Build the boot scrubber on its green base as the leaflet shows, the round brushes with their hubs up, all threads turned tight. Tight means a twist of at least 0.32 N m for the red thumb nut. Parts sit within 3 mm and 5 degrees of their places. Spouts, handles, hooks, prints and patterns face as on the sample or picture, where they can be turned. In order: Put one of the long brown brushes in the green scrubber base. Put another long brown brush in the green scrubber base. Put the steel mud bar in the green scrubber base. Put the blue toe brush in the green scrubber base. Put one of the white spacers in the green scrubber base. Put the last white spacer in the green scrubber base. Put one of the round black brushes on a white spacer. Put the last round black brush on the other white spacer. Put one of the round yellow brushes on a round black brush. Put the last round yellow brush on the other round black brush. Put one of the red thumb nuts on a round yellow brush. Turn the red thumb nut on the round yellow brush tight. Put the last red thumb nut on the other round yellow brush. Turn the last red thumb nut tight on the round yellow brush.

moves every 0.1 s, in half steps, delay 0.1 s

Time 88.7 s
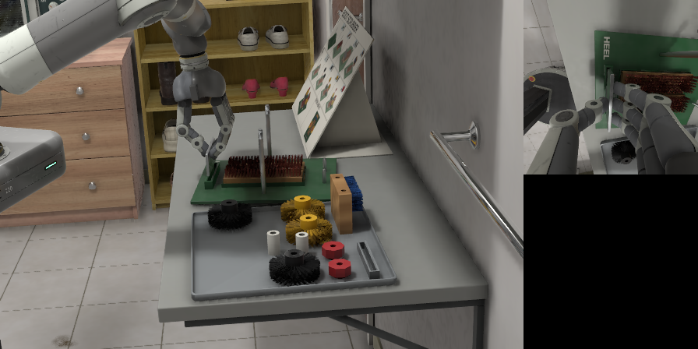C522 R464664696511599499599489492000t500487675i530510678m500510678r470510678e447566603

R500506500491500500500
R500510504494500499500
R501510503
R500508500504500500500
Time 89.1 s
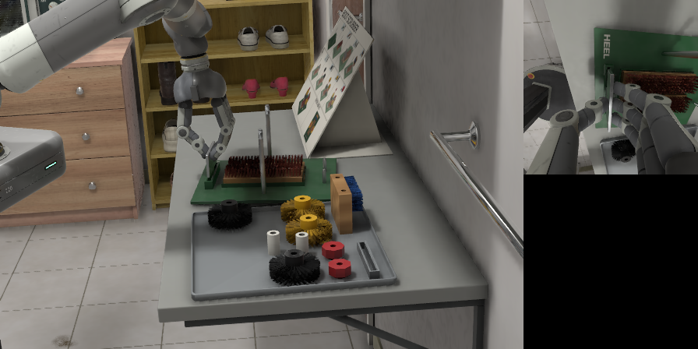C522 R464666696511599495599489492000t500487675i530510678m500510678r470510678e448566606

R499508497509500500500
R499510497507500499500
R499512497
R498514499
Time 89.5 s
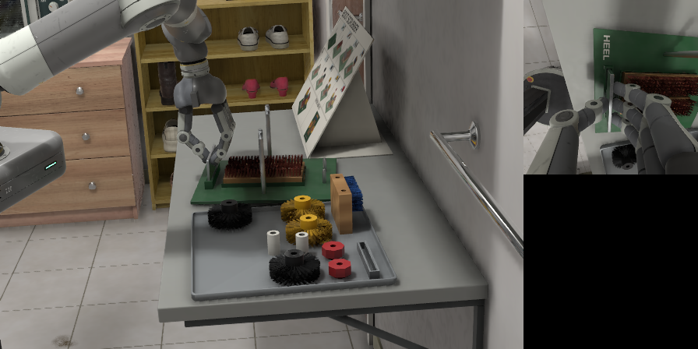C522 R464669696511599499599489492000t500487675i530510678m500510678r470510678e448568604

R499512497
R501506498
R500500500
hold
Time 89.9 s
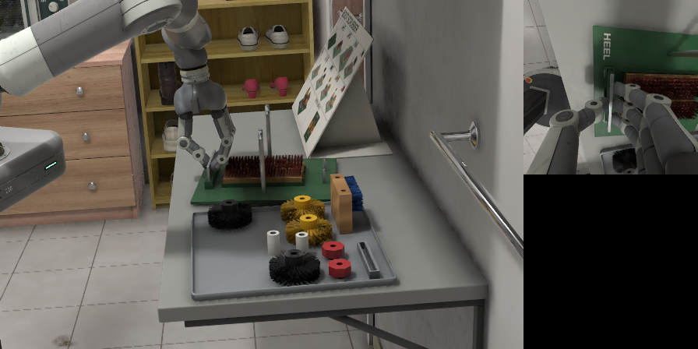C522 R464671696511599499599489492000t500487675i530510678m500510678r470510678e449569604

hold
R498500499t500520490i500489495m500489495r500489495
Rt500507497i500496498m500496498r500496498
Rt500499500i500501500m500501500r500501500
R501500498t500498500i500502500m500502500r500502500
Rt500497500i500503500m500503500r500503500
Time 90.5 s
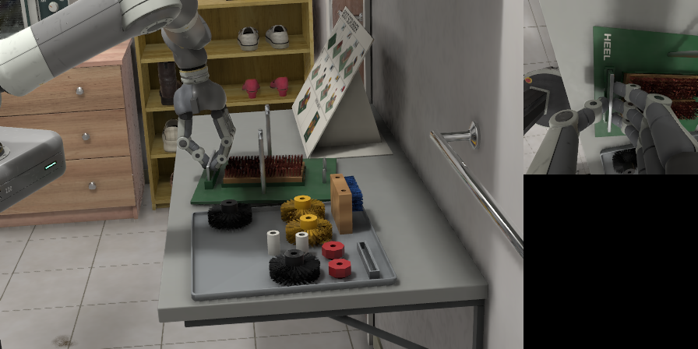C522 R464671696511599499599489492002t500486676i530511678m500511678r470511678e449569604

Rt500496500i500504500m500504500r500504500
R500500500t500496500i500505500m500505500r500504500
hold
Rt500499500r500502500
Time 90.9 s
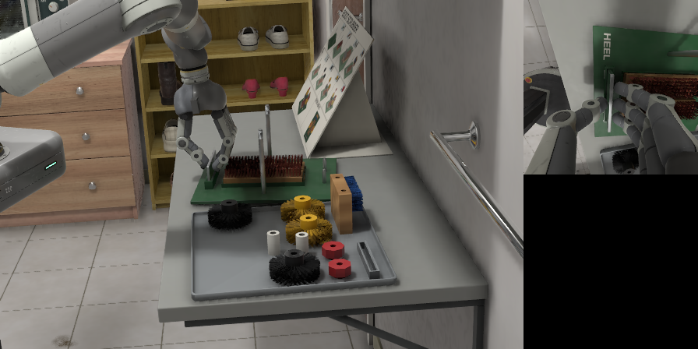C522 R464671696511599499599489492010t500482676i530515678m500515678r470515678e449569604

hold
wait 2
R500498500
R500492500
R498484499
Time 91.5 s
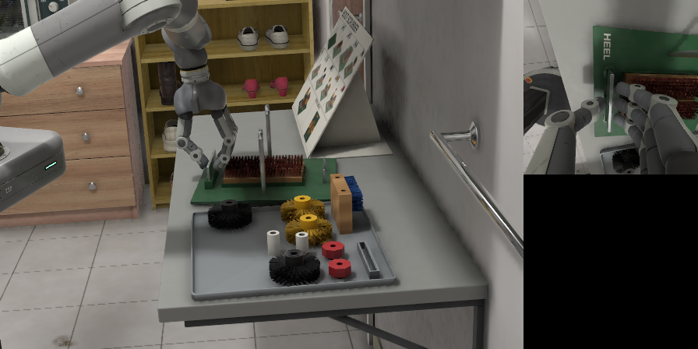C522 R464671696511599499599489492013t500480676i530517678m500517678r470517678e449569604

R498472499
R500462500e492486492
R500468500
R500480500
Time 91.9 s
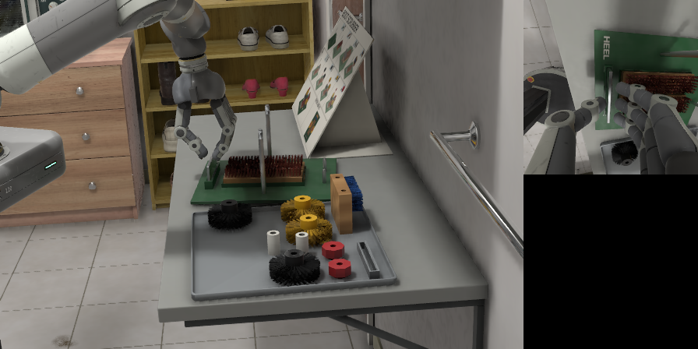C522 R463665696511599499599489492013t500480676i530517678m500517678r470517678e448566603

R500490500
hold
hold
hold
R500490500t500496500i500504500m500504500r500504500
